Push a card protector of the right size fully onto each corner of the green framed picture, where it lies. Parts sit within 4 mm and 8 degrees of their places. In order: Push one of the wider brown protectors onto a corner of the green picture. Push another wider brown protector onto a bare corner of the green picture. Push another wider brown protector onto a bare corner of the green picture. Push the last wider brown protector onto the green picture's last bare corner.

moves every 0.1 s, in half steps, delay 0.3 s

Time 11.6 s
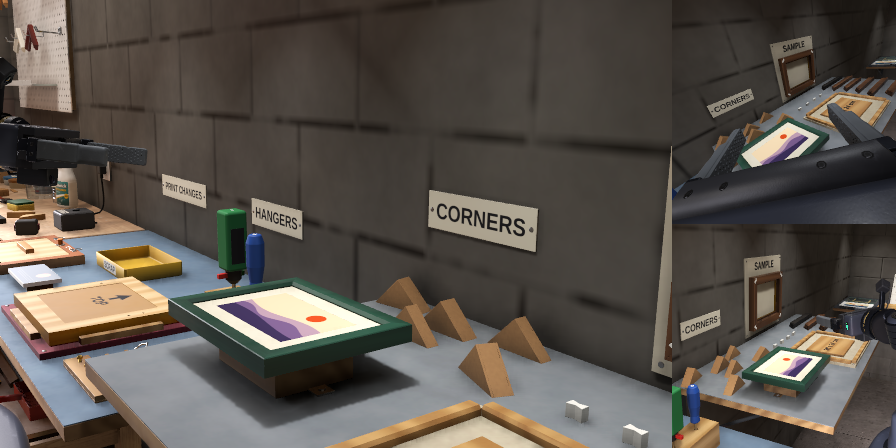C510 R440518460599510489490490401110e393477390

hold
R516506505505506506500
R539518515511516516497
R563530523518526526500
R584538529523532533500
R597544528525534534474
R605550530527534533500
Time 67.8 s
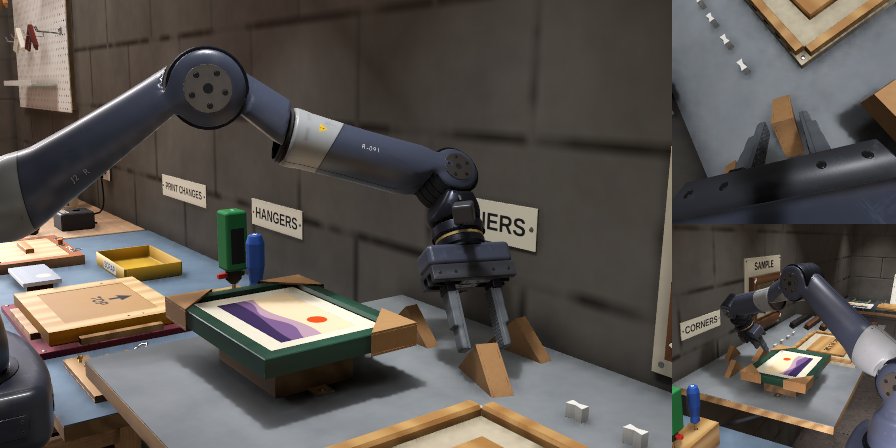C510 R546576458515581443403500474042e461499475

R498498499
R497498500500500500497
hold
R497498500500500500497
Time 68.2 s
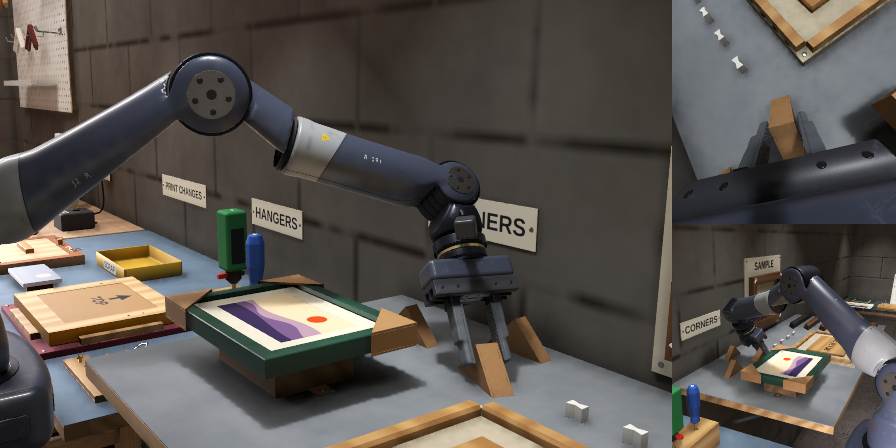C510 R547579457516581443403501474036e461499475

R498498499
R498498499500500500497
hold
hold
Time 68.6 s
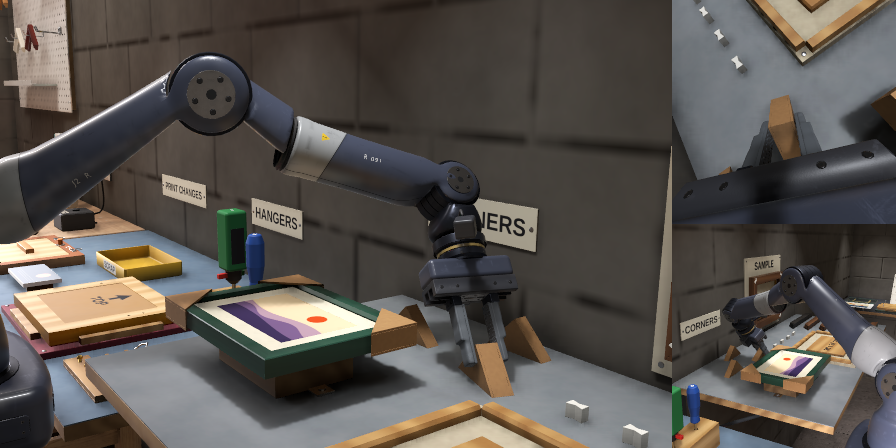C510 R547579458515581443403500474030e461500475

hold
R489472504507516500500
R480446507514532501497
R470424497519544502496
R458418486520550503509
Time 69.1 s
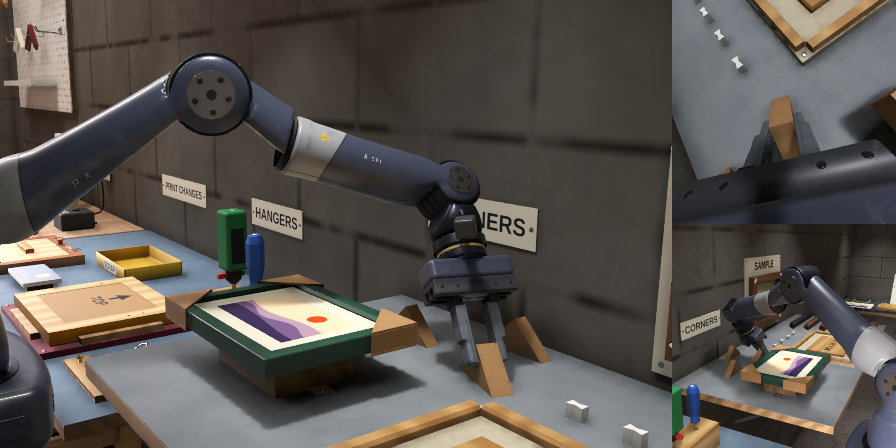C510 R546578458514581443403500476028e461499475

R449416478522552504509
R440422477522552507500
R434440485523552510500
R428452493523552510500
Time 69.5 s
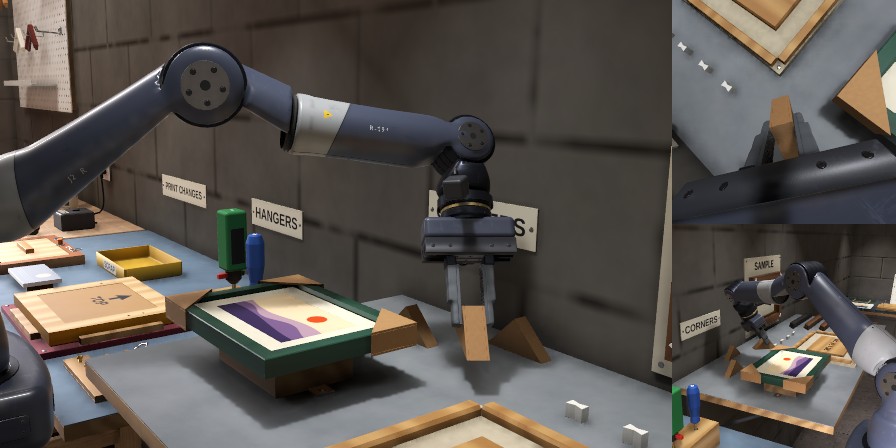C510 R539562457496589454400500509027e459494469

R425468503523552513500
R423478509525552514500
R423488515525550517500
R425494519525550517500
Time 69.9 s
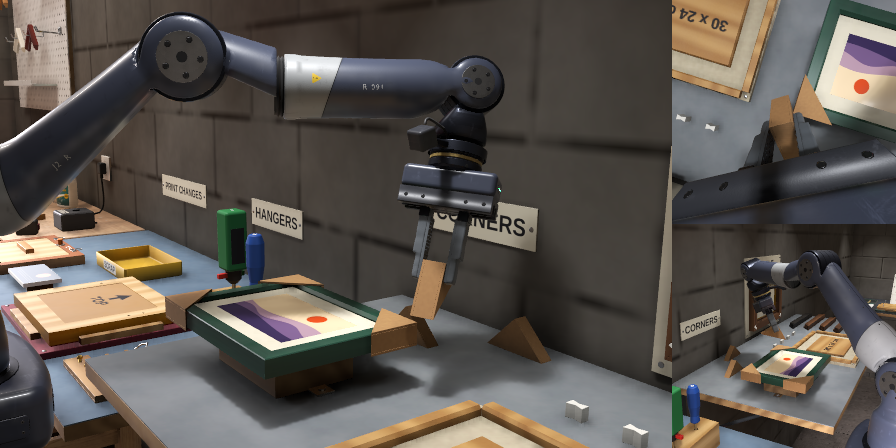C510 R525550454476594475411490545027e454486462

R427502523523550515500
R429504524523550515500
R433506525524550518500
R438506526525548519500
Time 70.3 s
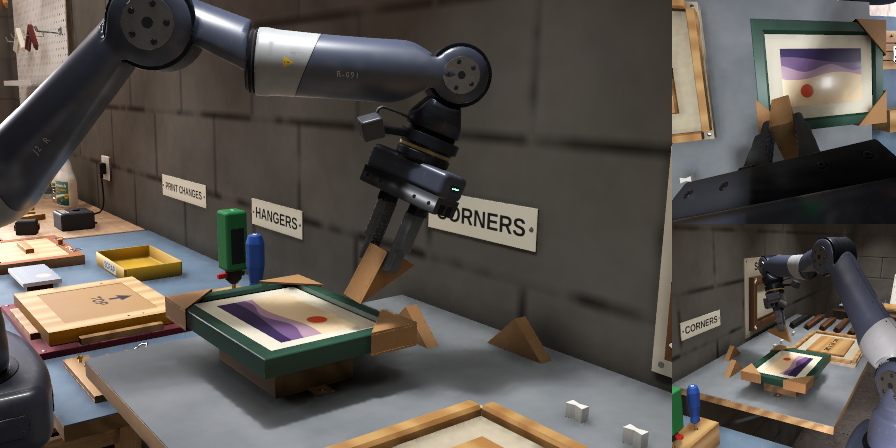C510 R509548458462592505437470571027e448478456

R444506528523548520500
R448506526523548520500
R456510522521546521500
R464516521521546521500
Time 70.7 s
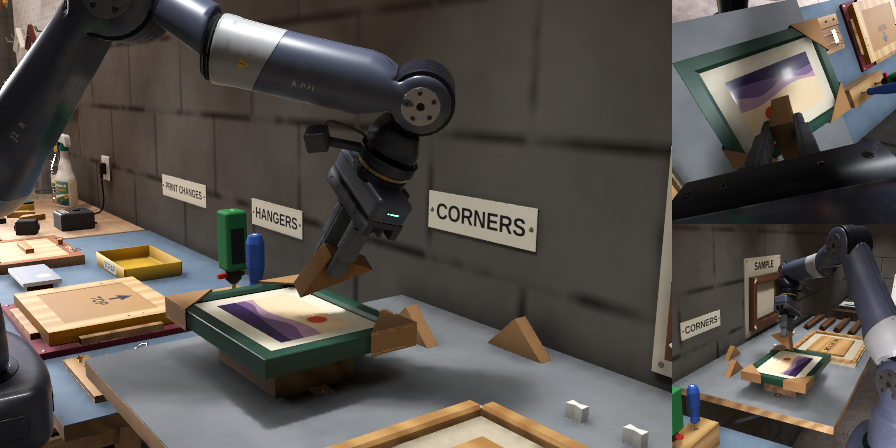C510 R495550464458583537471449581027e441472451

R474522518521544521500
R483524512518536516500
R492526507513528513500
R498524506510522510500
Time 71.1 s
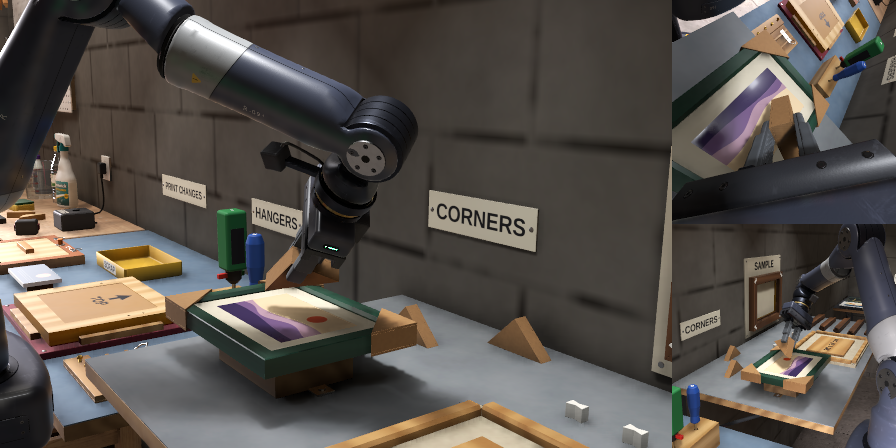C510 R486553469463568564509434575027e437470445

R499514502505512506500
hold
hold
hold
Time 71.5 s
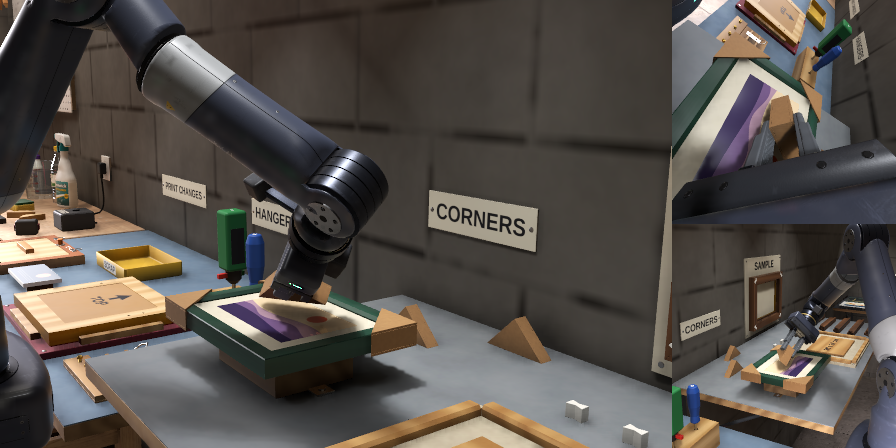C510 R485558471472558577530429564027e439471442

R499508502
R499516502500500500510
R498512499500500500508
R496502495
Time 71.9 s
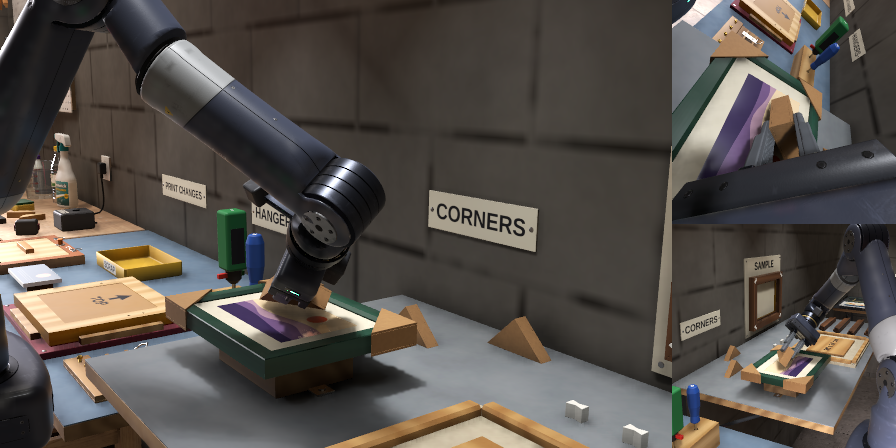C510 R485559471472558576530430564027e439472442

R488498476
R478494456500502500500
R474486445495508504500
R476480446488516506500
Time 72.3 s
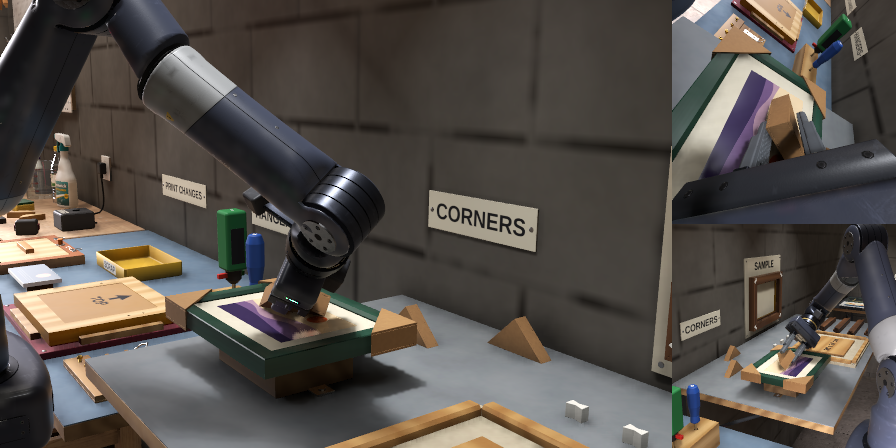C510 R484561469472558576530430564035e439472441

R483474459479528511500
R492470474471538515500
R500472490469542517500
R506476499469544517509
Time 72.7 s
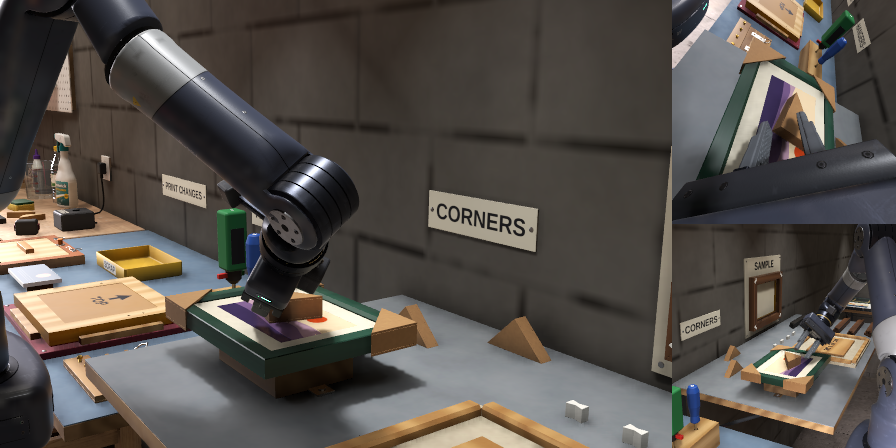C510 R479557457479563574542437566035e431467438

R510480507468544516500
R512480514468544516527
R511484518471544515500
R511484518471546515531
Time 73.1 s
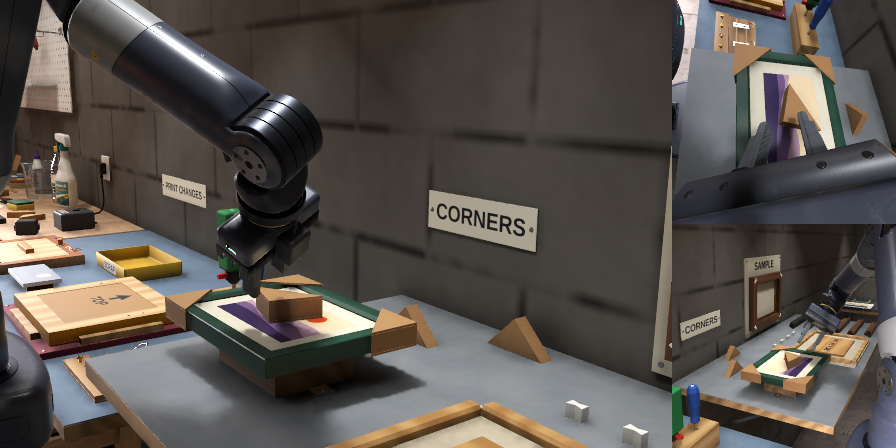C510 R480551457493578562570459559044e419459444

R511486518469546514500
R508488519469546514531
R507490520472546514500
R505492519473544512521
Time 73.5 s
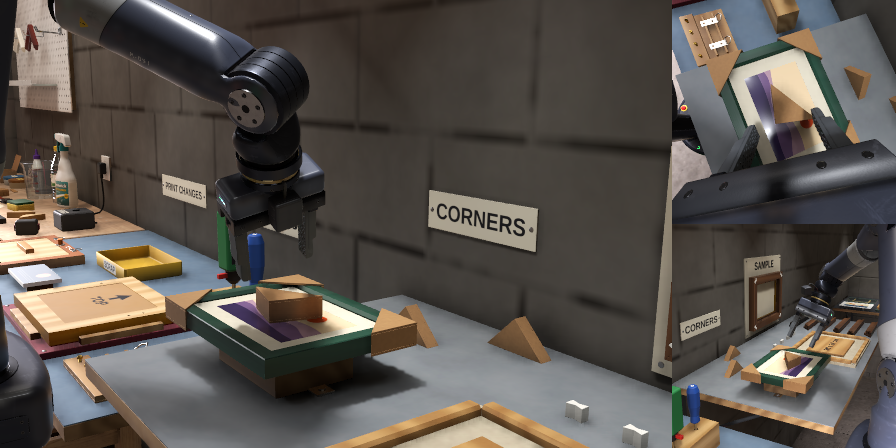C510 R483548461501590544590480538080e411455451

R504494518472544511500
R502500517472544511500
R502506517473544509500
R502512514473546509500
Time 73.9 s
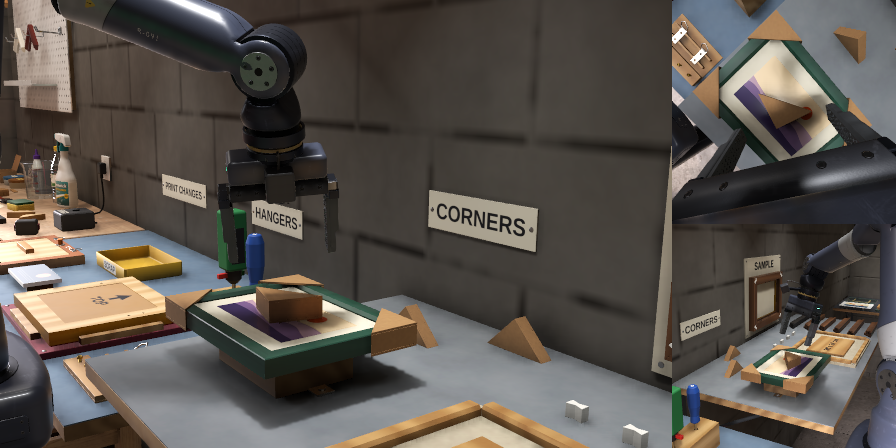C510 R484546465504597522599494508110e407453456

R500522510473544509500
R498530506474540508500
R496536502480534507500
R496536499484526505500
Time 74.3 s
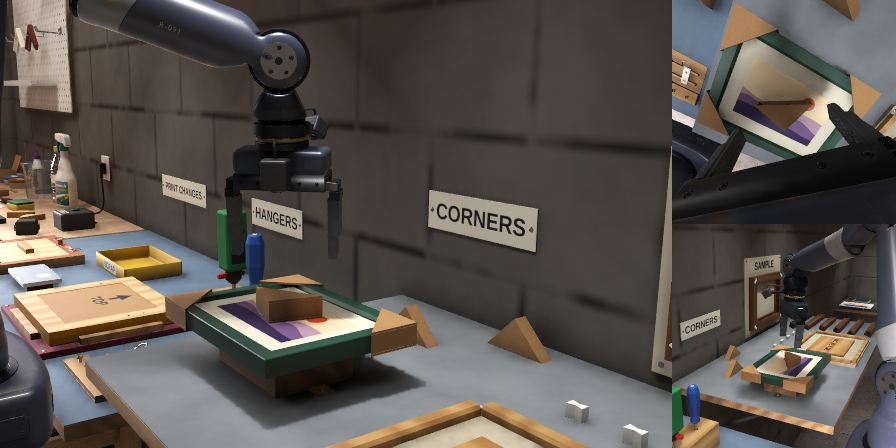C510 R485549468500600501597500475110e410454460

R498522499490514503500
R497506500
R498500499
hold
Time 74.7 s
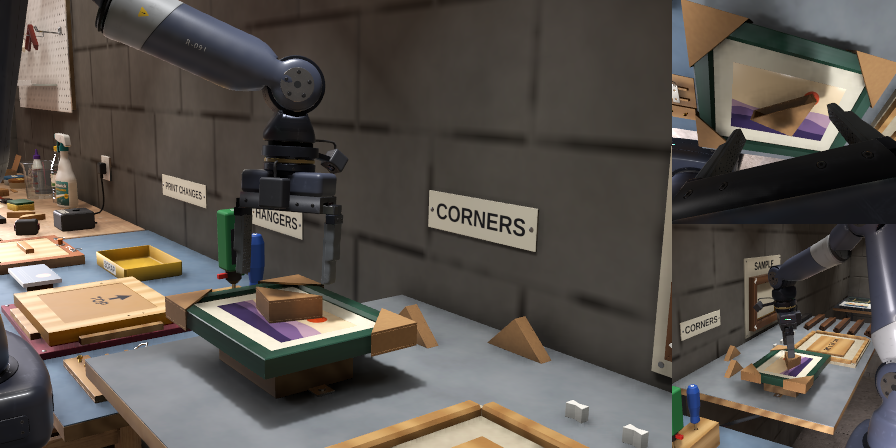C510 R485556468495599489590499457110e415456463

hold
hold
R500518497
R500536497500498503500
R500542497
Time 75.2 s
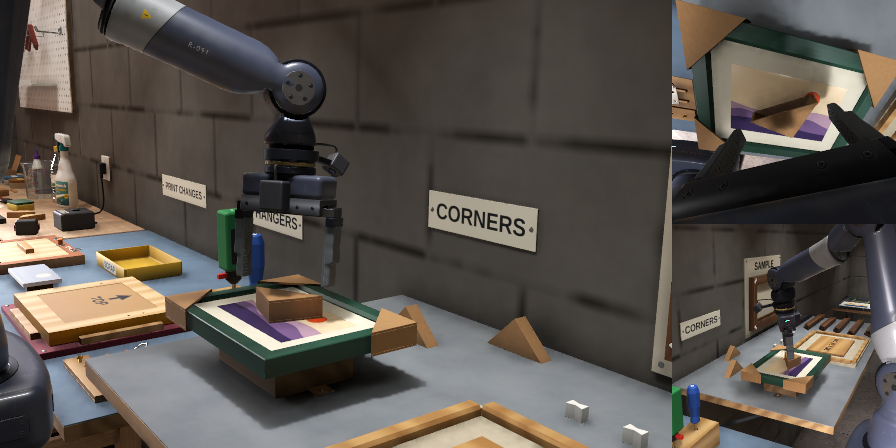C510 R485556468495599489590499457110e415456463

R500536500500498500482
R498522499
R498508499
hold
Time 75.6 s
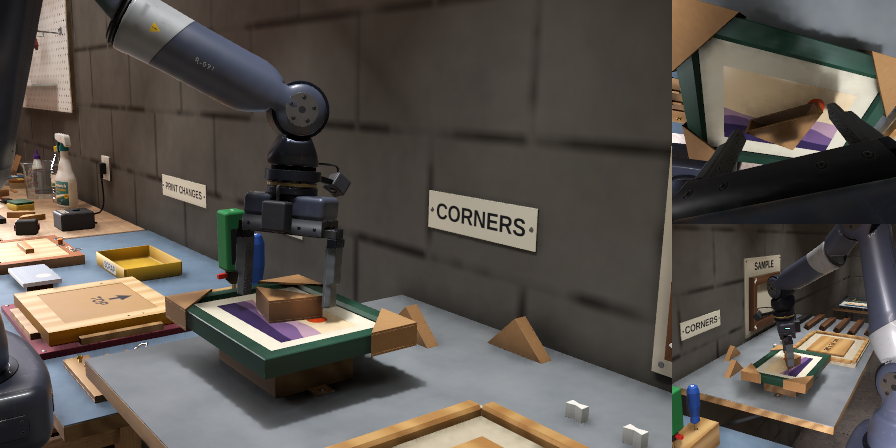C510 R485564468494599489591500458108e420458464

hold
hold
R500500500500500500496
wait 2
R498500499
R498484493
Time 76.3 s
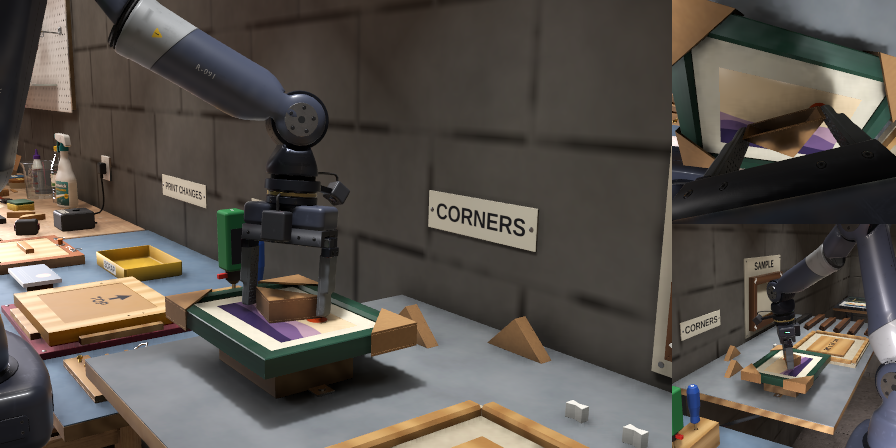C510 R485565468495599489591500458095e420459464

R499456484501496498500
R499442459501490498500
R495454424500486500500
R495474398498486499500
R495492388497486500500
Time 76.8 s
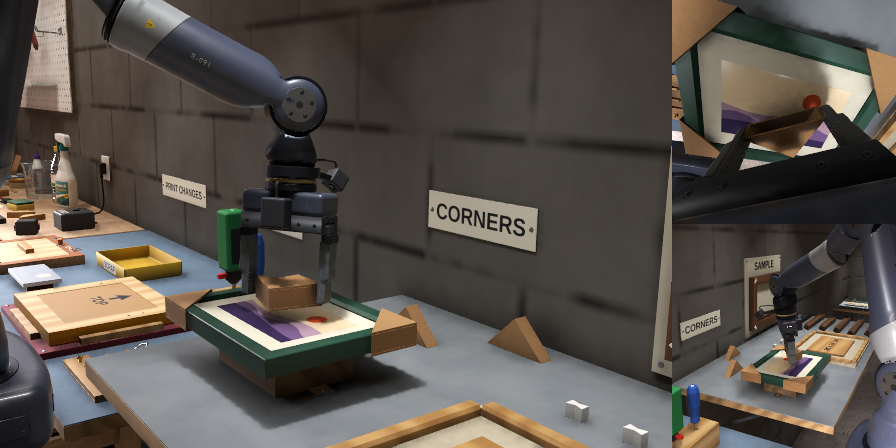C510 R485558464496599489592500462094e416456462

R493504387497486500500
R492514388497488500500
R494528400497488500500
R494544415499486502500
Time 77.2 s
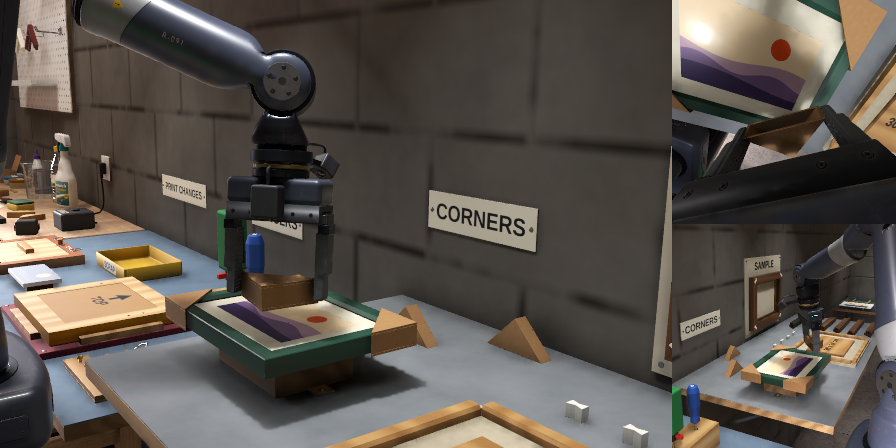C510 R483555440497599488596500472094e413455454

R495554444499488502500
R496556472500492500500
R498542493500496500500
R498520499
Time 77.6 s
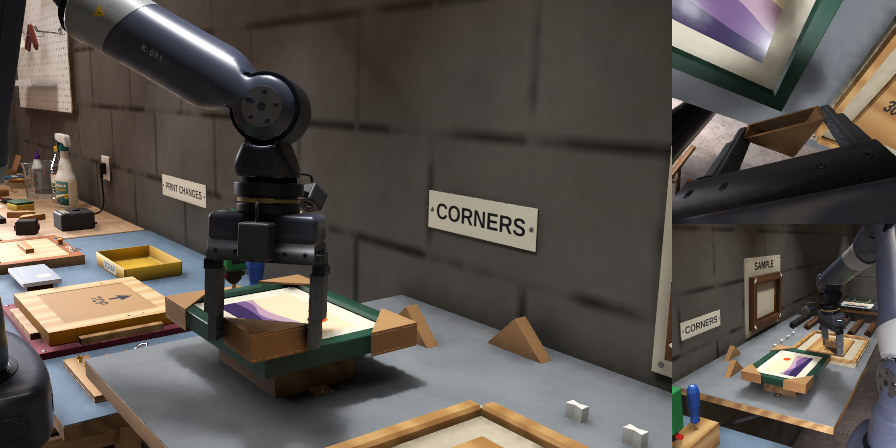C510 R482564422497599487598500481094e417458448

hold
hold
hold
hold
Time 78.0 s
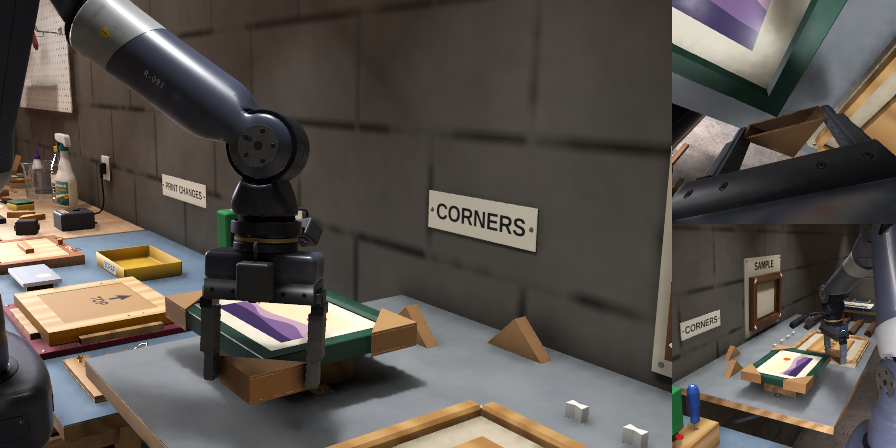C510 R482570421497599487599501483094e421459447

hold
R500500503
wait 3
R496500505
R496502509
R497502510
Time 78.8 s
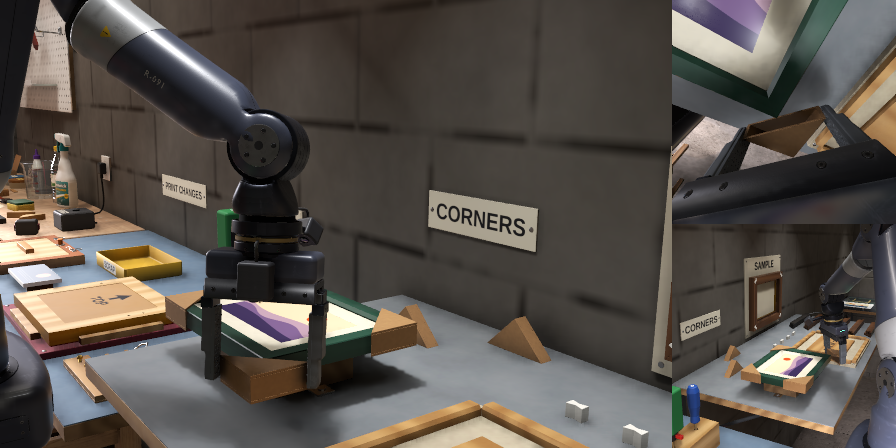C510 R482570421497599487599501483094e421459447

R499500512
R500500513
R502500511
R502500511
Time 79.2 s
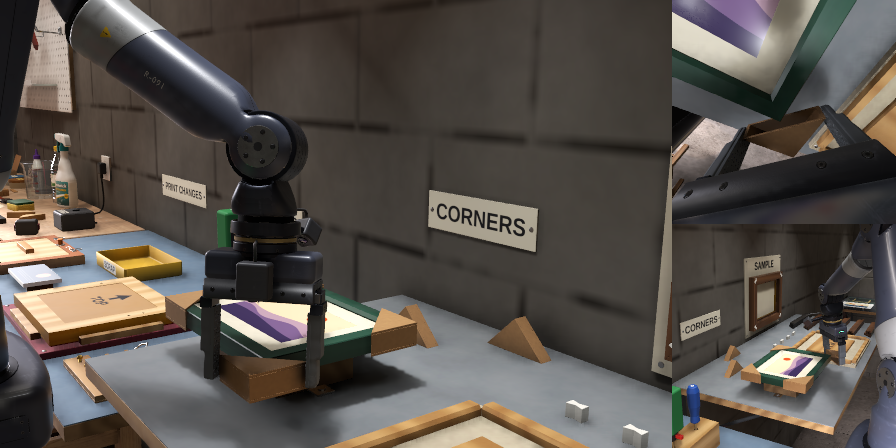C510 R482570423497599487599500483094e420459447

R500498510
hold
hold
hold
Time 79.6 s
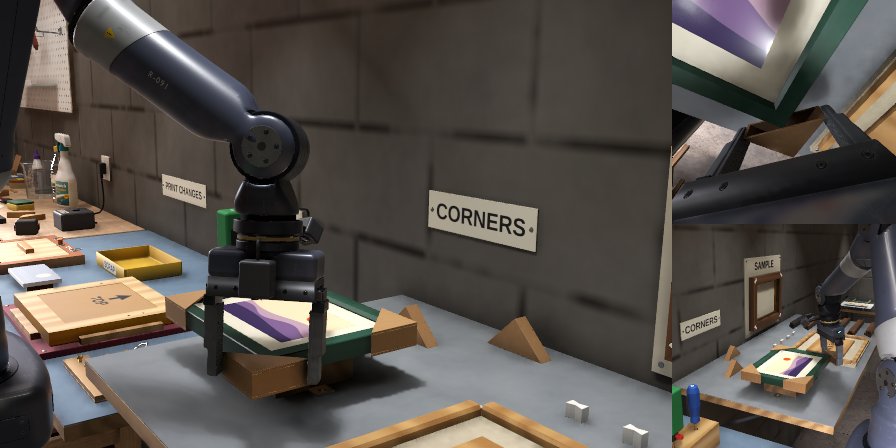C510 R482570425497599487599500483094e420459448

R501498508
R503500515
R504500518503500500500
R504500518
R501500518
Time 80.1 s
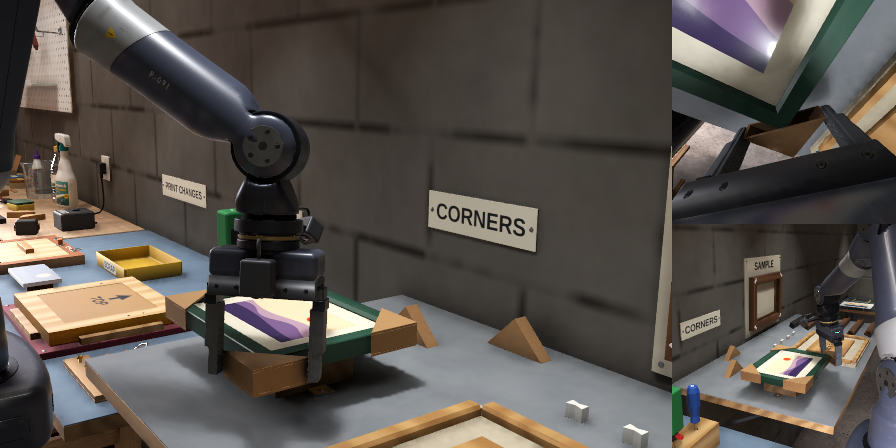C510 R482570427497599487599500483094e421459449

R501500518
R501500518
R503500520
R502500517
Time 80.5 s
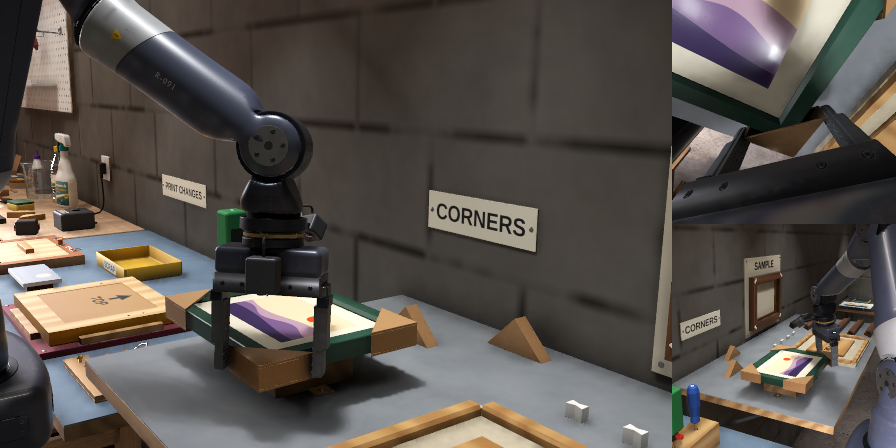C510 R483570430497599488599500483094e421459450

R502500517
R501500516
R500500513
hold
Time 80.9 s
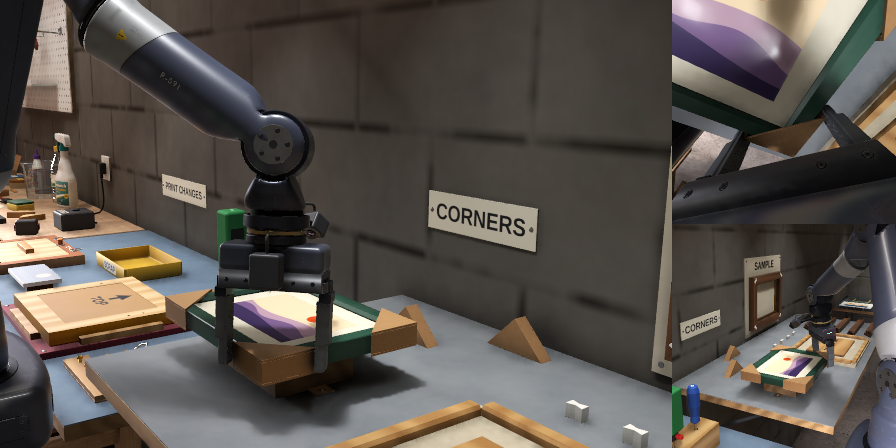C510 R484570434497599488599500483094e421459451

hold
R500500503
hold
R500500500
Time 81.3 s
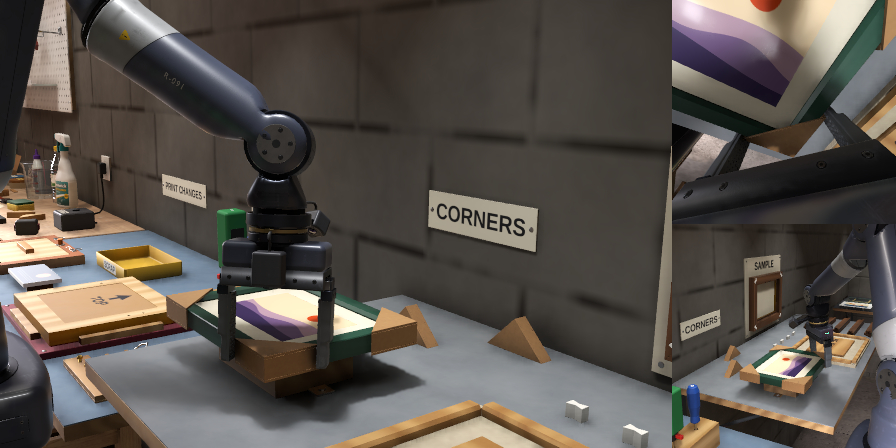C510 R484570436497599488599501483095e421459452

hold
hold
hold
R498500499500500500510
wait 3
R500498500
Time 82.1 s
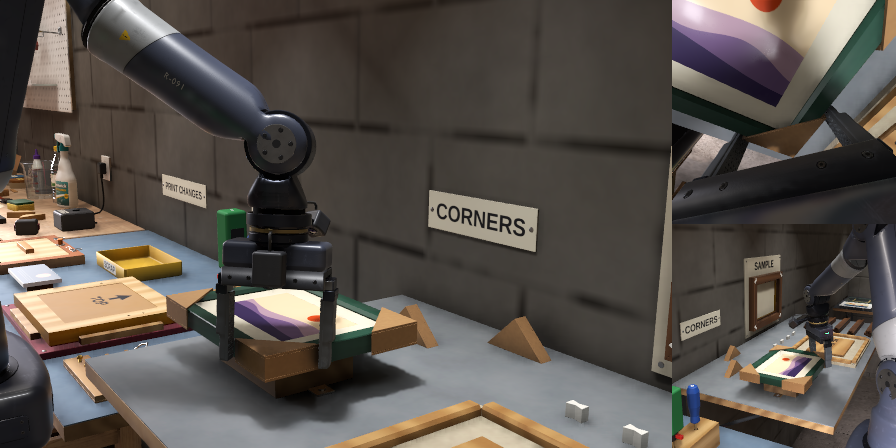C510 R484570436497599488599501483105e421459452

R498478499
R497454498500500497500
R486434499500498487500
R472426504499496474500
R450442510498496466500
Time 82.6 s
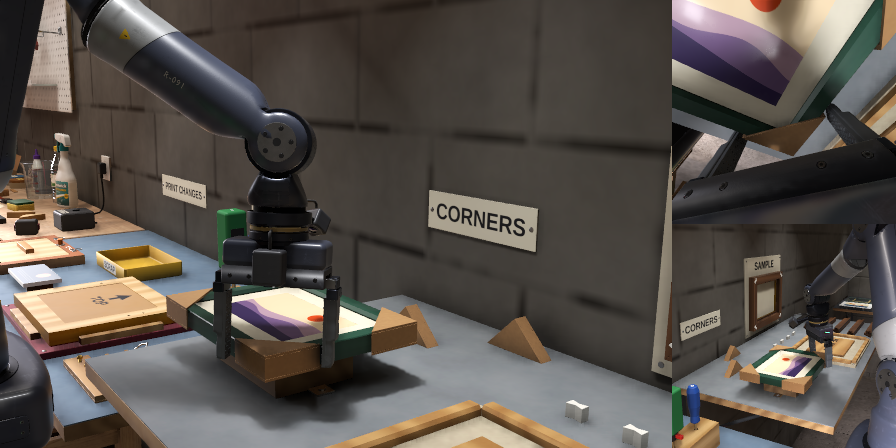C510 R484567435498599488599500483105e418457452

R436476514499496464500
R436496514500496467500
R449500511501496473500
R470500507499498484500
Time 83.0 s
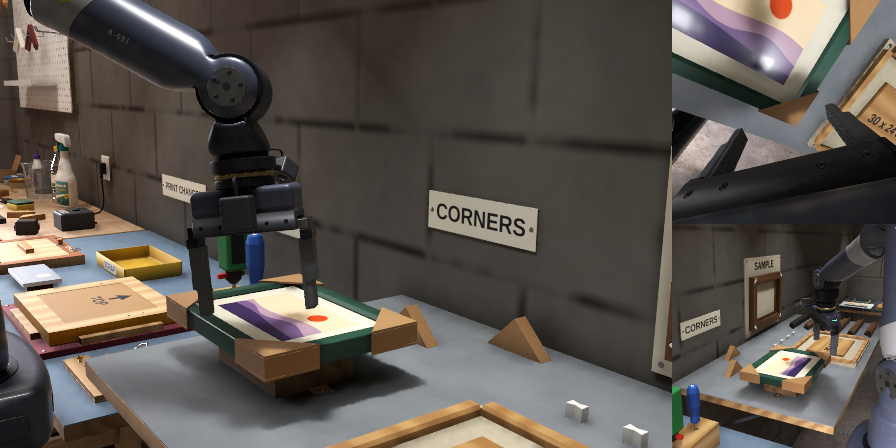C510 R476555437518598487597480486105e393451455

hold
R500502500
hold
hold
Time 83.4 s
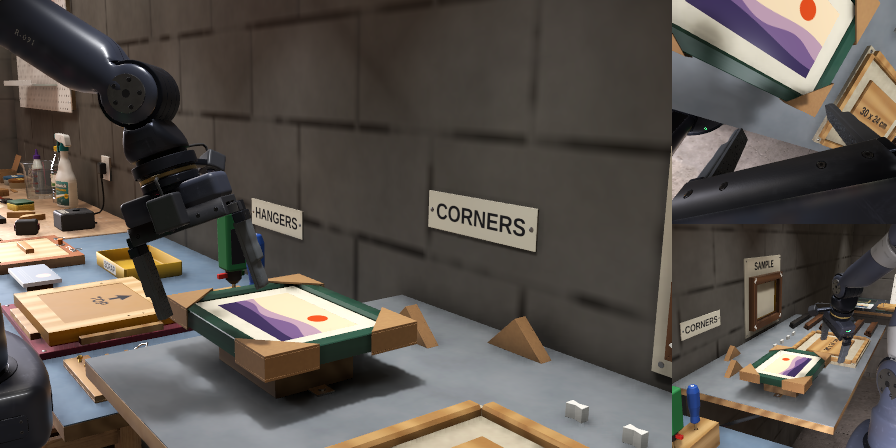C510 R467555439534593487593464488105e380450457

hold
hold
hold
hold
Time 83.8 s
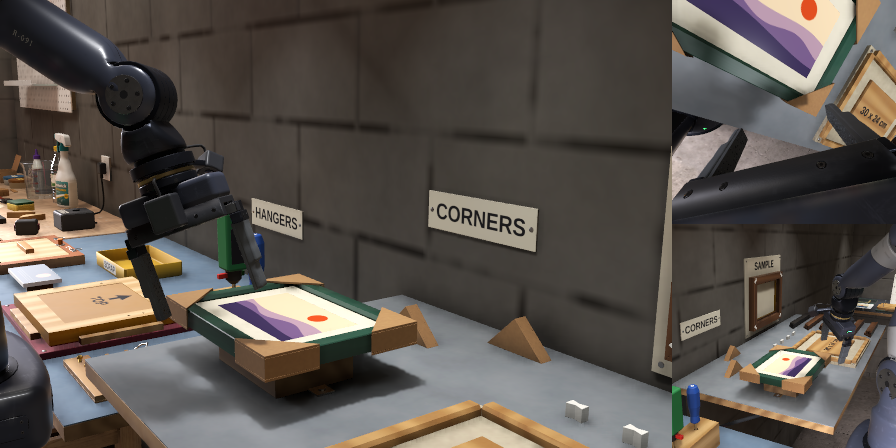C510 R467555439534593487593465488105e381450457

hold
hold
hold
hold
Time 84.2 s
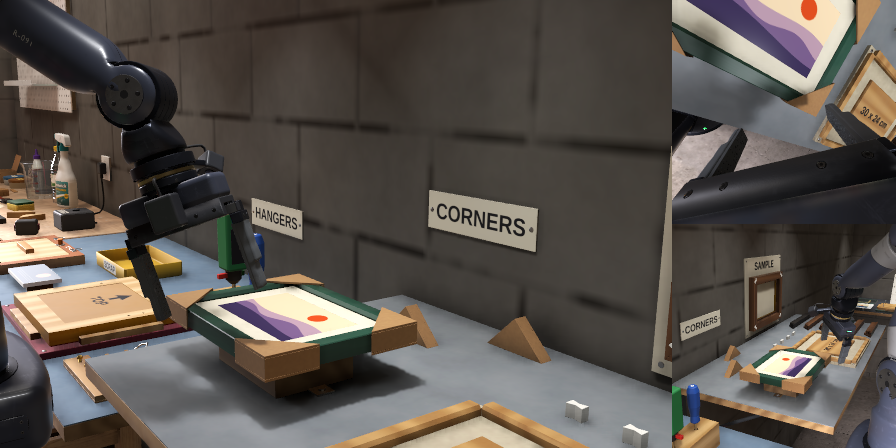C510 R467555439534593487593465488105e381450457

hold
hold
hold
hold
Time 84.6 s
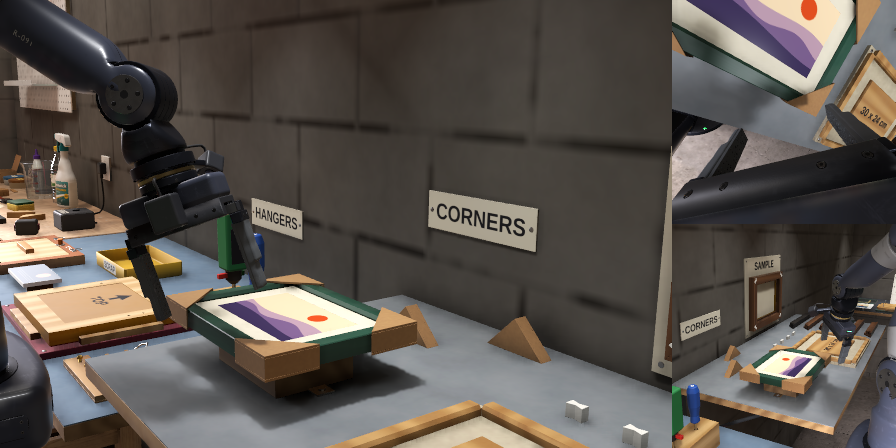C510 R467555439534593487593465488105e381450457

done
